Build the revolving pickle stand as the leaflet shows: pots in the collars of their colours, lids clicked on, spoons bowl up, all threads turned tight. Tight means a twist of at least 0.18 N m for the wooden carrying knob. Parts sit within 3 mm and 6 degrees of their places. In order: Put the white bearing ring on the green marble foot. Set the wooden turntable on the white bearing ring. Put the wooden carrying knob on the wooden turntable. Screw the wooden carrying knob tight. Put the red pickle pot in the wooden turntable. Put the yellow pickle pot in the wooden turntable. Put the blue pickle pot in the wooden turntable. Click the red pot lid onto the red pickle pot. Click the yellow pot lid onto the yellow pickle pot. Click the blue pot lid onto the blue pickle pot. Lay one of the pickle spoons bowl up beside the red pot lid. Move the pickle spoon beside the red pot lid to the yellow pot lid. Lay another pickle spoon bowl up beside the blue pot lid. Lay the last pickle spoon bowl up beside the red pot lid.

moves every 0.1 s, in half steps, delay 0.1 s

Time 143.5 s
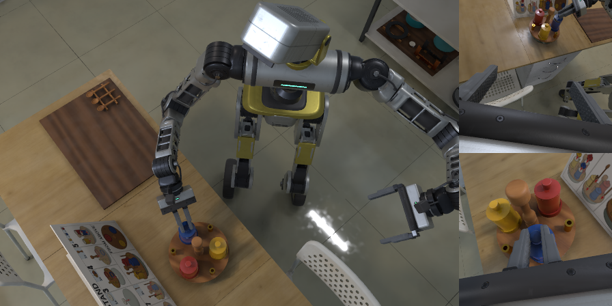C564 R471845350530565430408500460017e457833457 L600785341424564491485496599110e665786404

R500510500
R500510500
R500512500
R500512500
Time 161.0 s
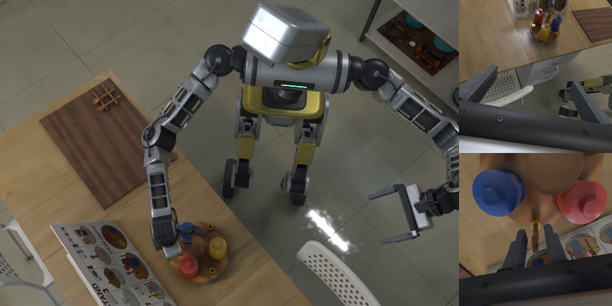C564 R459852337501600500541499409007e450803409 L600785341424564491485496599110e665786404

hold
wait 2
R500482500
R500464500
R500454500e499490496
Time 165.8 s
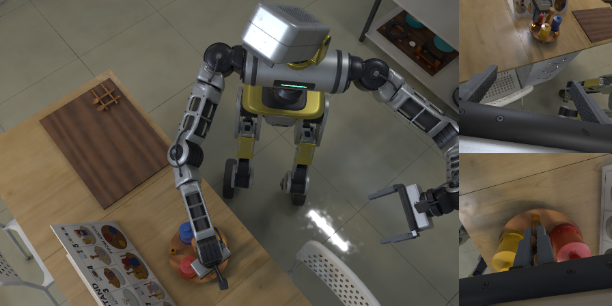C564 R491852322501600498422500437025e471797392 L600785341424564491485496599110e665786404

hold
hold
hold
hold
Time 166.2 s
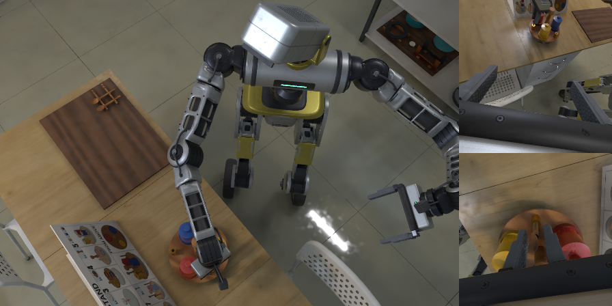C564 R491852322501600498422500437024e471797392 L600785341424564491485496599110e665786404

hold
hold
hold
hold
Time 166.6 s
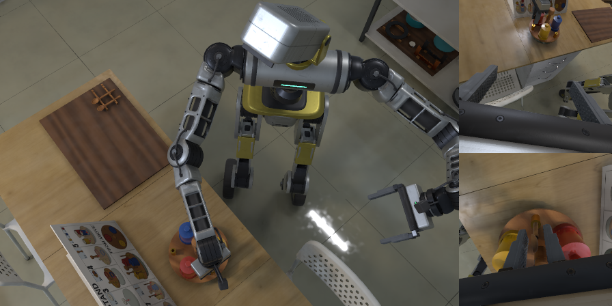C564 R491852322501600498422500437024e471797392 L600785341424564491485496599110e665786404

hold
hold
hold
R499496501
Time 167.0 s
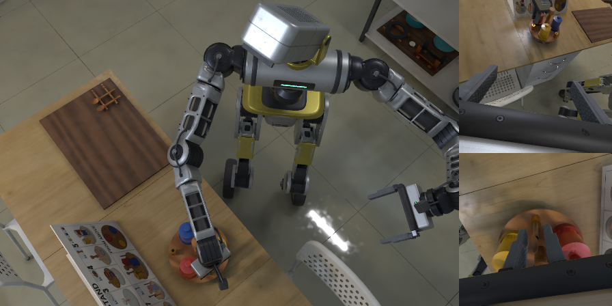C564 R491852322501600498422500437024e471797392 L600785341424564491485496599110e665786404

R497482505
R492466509
R488454513
R485448519501504499500
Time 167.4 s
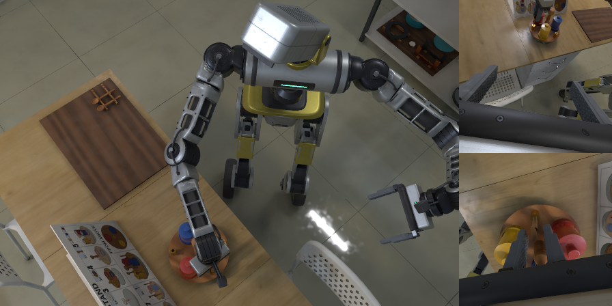C564 R489845324501600497422499437024e467796394 L600785341424564491485496599110e665786404

R479438530503510500500
R469430544504516502500
R454438565505522503500e433482533
R443458586507528505497e411470550
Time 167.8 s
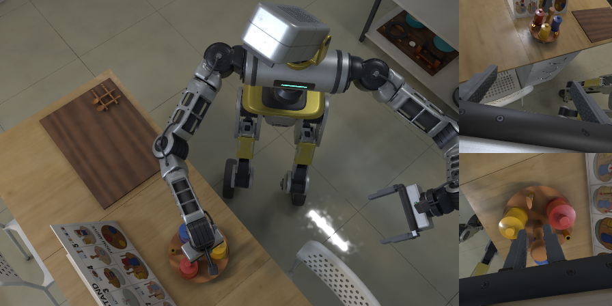C564 R482831333500600499416500446024e456793398 L600785341424564491485496599110e665786404

R436488600508532503500e401466570
R435512607510534502500e406470584
R435530607510534502500e421486589
R436538606510532502500
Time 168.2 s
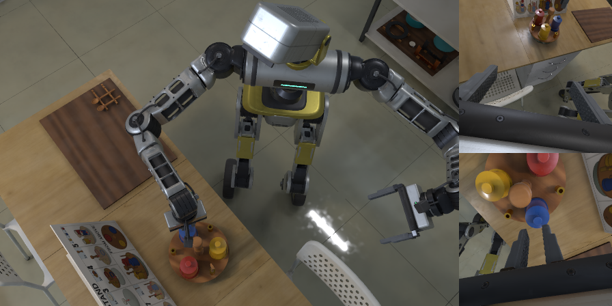C564 R468832355498600505405499468021e436787415 L600785341424564491485496599110e665786404

R436540603508528500500
R437534597507524499500
R447528582506516500500
R461522562503508500500
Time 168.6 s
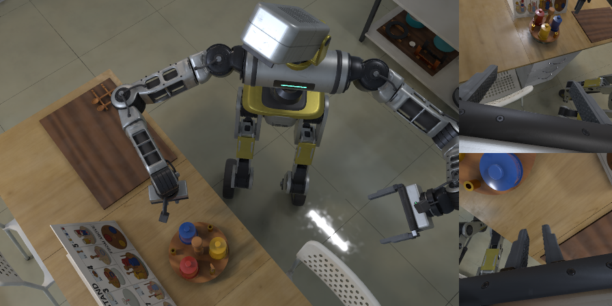C564 R455839376498600509401500485021e426785436 L600785341424564491485496599110e665786404

R475514538
R485506522
R495502510
hold
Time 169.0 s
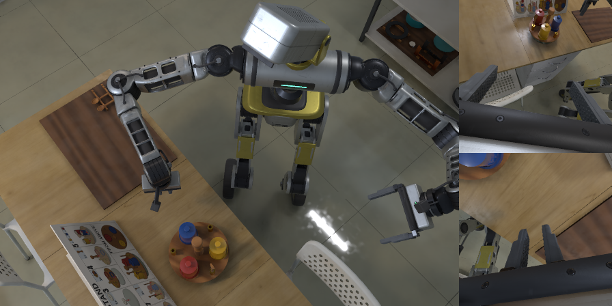C564 R452841381499600510401500487021e424783442 L600785341424564491485496599110e665786404

R500502500
hold
hold
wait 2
R497498497
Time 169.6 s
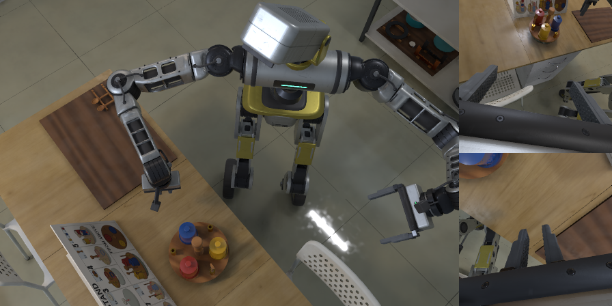C564 R452842381499599510401500486021e424783442 L600785341424564491485496599110e665786404

R495498494
R491498490497500500500
R488498487496502501500e501508501
R482498483496502501500e503512500
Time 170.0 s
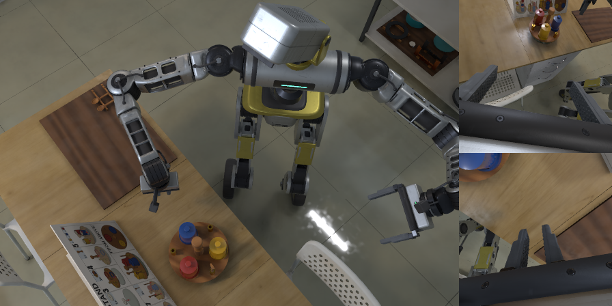C564 R450841379498600508401499487021e424783441 L600785341424564491485496599110e665786404

R480498480494502500500e503514500
R474496477493502501500e503516503
R469498477493504501500e504518502
R464498478493506501500e504518502
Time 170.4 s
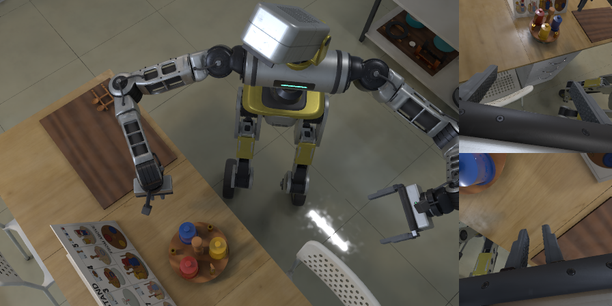C564 R443840374498600503401499490021e425787442 L600785341424564491485496599110e665786404

R459500481493506501500e505522503
R454502485493508501500e505524506
R448504490494510500500e507526507
R441506497494510500500e507528510
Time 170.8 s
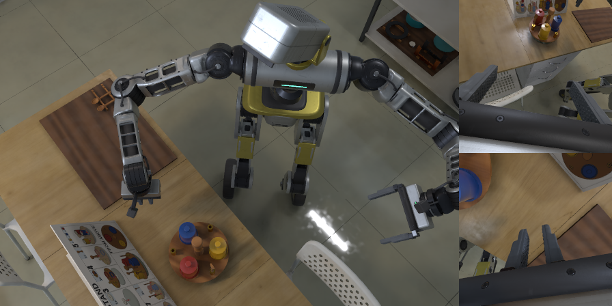C564 R434841371498600499400498495021e426792443 L600785341424564491485496599110e665786404

R435510505497512500500e508528515
R430516515497516500500e508528517
R425520527500518500500e509528522
R421524541501520499500e509530525
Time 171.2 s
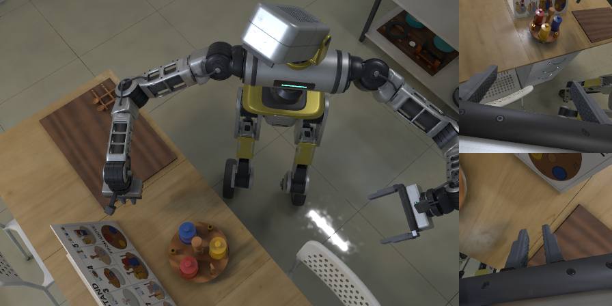C564 R419844374499600498400499506021e428798447 L600785341424564491485496599110e665786404

R419528554503520497500e510528529
R418532568506522497500e510526532
R420534582507524499500e509526535
R424538595509524498500e511524539
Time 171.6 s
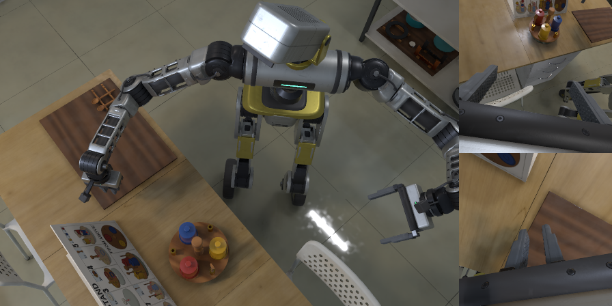C564 R402851389501600501403501523021e430804454 L600785341424564491485496599110e665786404

R428538608510524496500e512520540
R434536621512524495500e510518542
R442536630513526494500e512516543
R452532635514526495500e512512543
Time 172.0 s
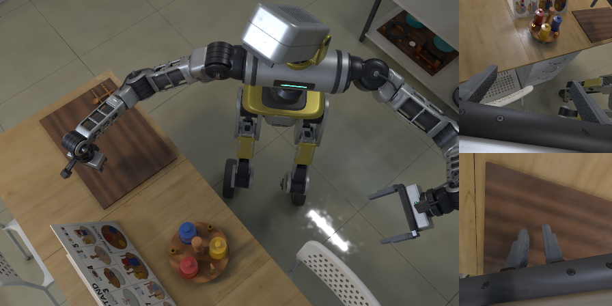C564 R386860418508599509410503543021e432808463 L600785341424564491485496599110e665786404

R460528638514524495500e513508545
R470522640513524494500e512504546
R480518639513524494500e512502546
R486512634512522495500e512500543
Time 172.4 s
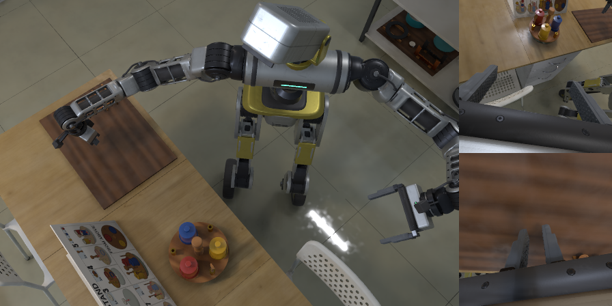C564 R380864449515598516419503559021e435809473 L600785341424564491485496599110e665786404

R493508627512520495500e512498540
R499504619512518495500e511496536
R503502608509518495500e510496532
R506498597507516496500e508494530
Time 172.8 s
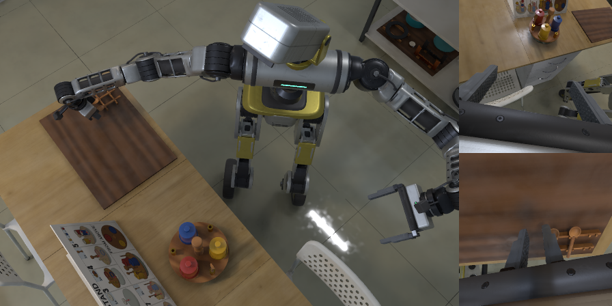C564 R379865471521596519428502569021e437809481 L600785341424564491485496599110e665786404

R508496584507514496500e507494526
R509496570507510496500e506494522
R508496557506508497500e505496517
R506494543504508499500e505496514
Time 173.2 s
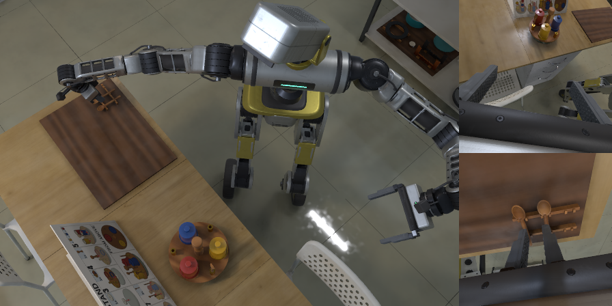C564 R381864487525594522434500575021e439807486 L600785341424564491485496599110e665786404

R504496529e504498510
R503498516501502499500
hold
hold
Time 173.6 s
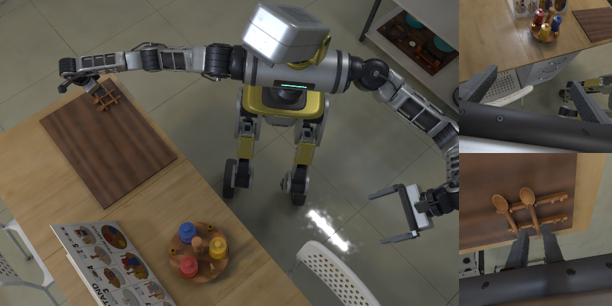C564 R382863492526594522436500577021e439807488 L600785341424564491485496599110e665786404

R499504499
R499522499
R500540500e496498496
R500546500e493494495
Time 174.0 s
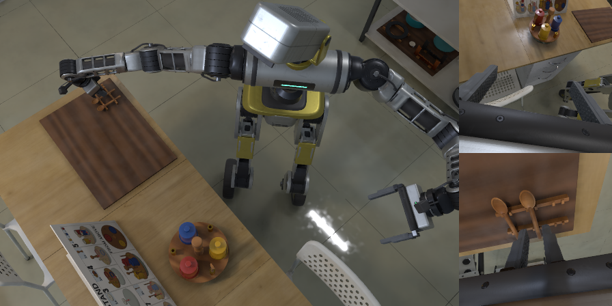C564 R382868491527594522436500577021e438807487 L600785341424564491485496599110e665786404

R497538500e493492493
R499524499e496496496
hold
hold
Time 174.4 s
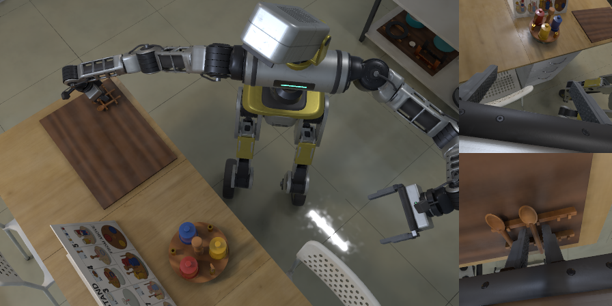C564 R382874491526594522436500577021e437806486 L600785341424564491485496599110e665786404

R500498500500500500479
hold
hold
hold
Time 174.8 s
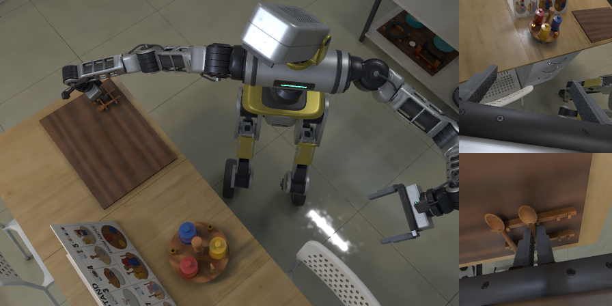C564 R382873491526594522436500577007e437806486 L600785341424564491485496599110e665786404

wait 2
R500484500
R503468495
R518464478e515494535
R535468458499500501500
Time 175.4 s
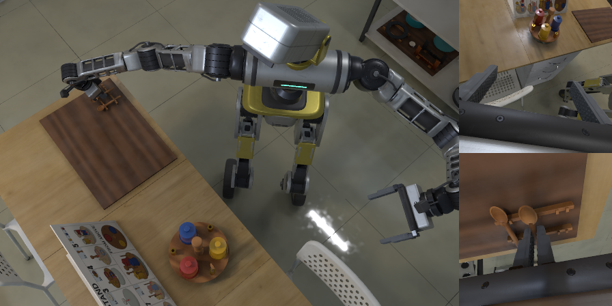C564 R383868489526594522436500577007e439805490 L600785341424564491485496599110e665786404

R552470438496496504500e539510546
R564472421491490508500e544514544
R570476410485482513500
R570478405478476520500
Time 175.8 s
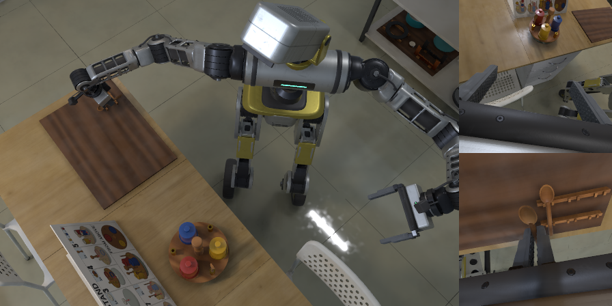C564 R396862473517597518430499571007e449809500 L600785341424564491485496599110e665786404

R571478399470470524500
R571478396465466524500
R571480396459462523500e564538515
R571480393458462522500e563538508
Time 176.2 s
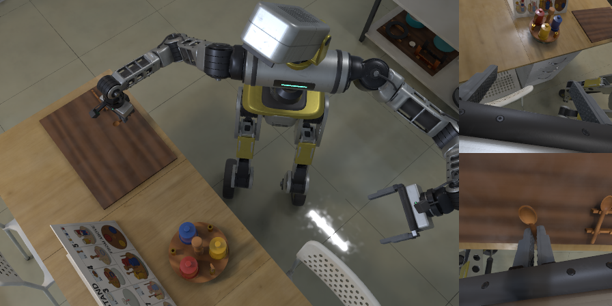C564 R411857452497600496414500551007e462816505 L600785341424565491485496599110e665786404

R574480391456462520500e561536502
R577480391457462517500e558532496
R578480392455462513500
R578480392453462510500
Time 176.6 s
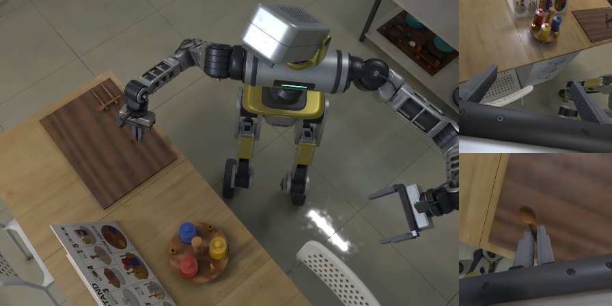C564 R428853429490592463403500526007e474822505 L600785341424564491485496599110e665786404

R580480391453462507500
R582478391452462506500
R584480393450462502500
R585480394452462497500
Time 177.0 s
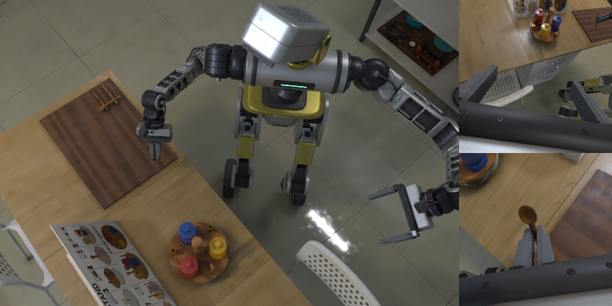C564 R445848406502573432400500497007e483828501 L600785341424564491485496599110e665786404

R586480396452462495500e519532459
R586482399455462492500e514534450
R586484401459466491500
R586488401464470490500
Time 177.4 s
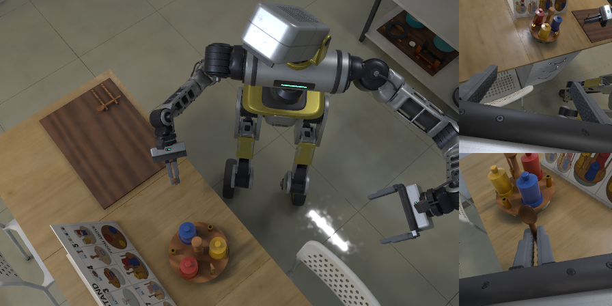C564 R467844382529545415405500468007e486835491 L600785341424565491485496599110e665786404

R585492403474478491500
R580496404485486495500
R574502412493494498500e524526428
R564508424e530520435
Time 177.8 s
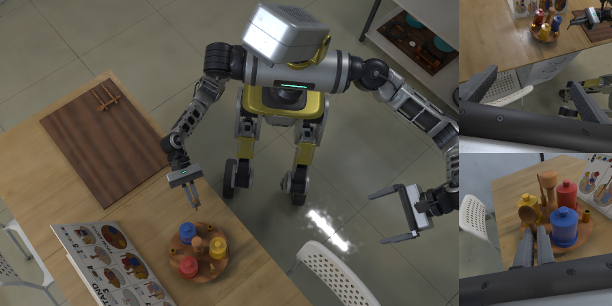C564 R482844364538535414409500459007e489841476 L600785341424565491485496599110e665786404

R547508445499500499500
R529506463
R514504482
hold
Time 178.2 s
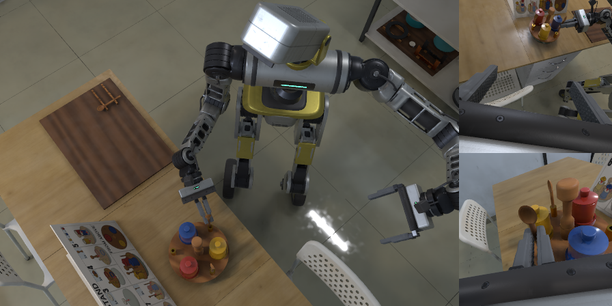C564 R489845355538534414409500459007e493843469 L600785341424565491485496599110e665786404

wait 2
R500502500
R501506499501500501500
R501508499
R499508499
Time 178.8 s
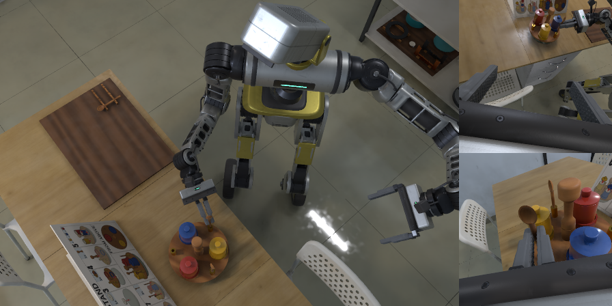C564 R489846355538534414409500459007e493843468 L600785341424564491485496599110e665786404

R499510499
R500510500
R501510501
R500510500
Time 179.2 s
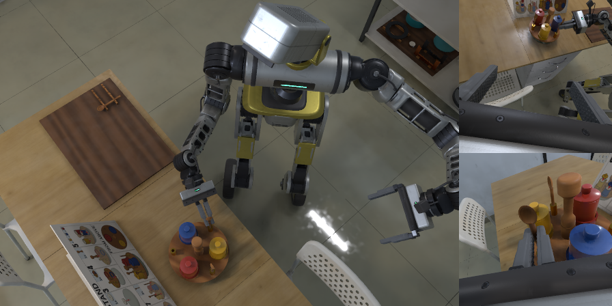C564 R489848355538535414409500459007e493843469 L600785341424564491485496599110e665786404

R500508500
hold
hold
hold
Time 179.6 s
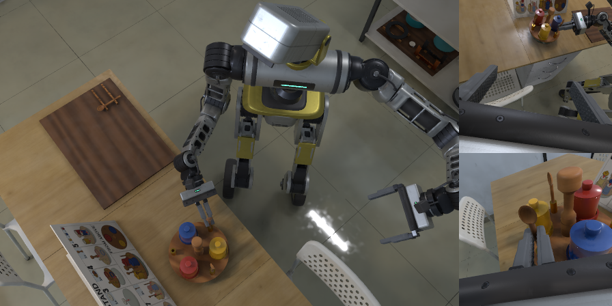C564 R489849355538535414409500459007e493843469 L600785341424564491485496599110e665786404

R500514500
R500526500
R500526500
R500520500
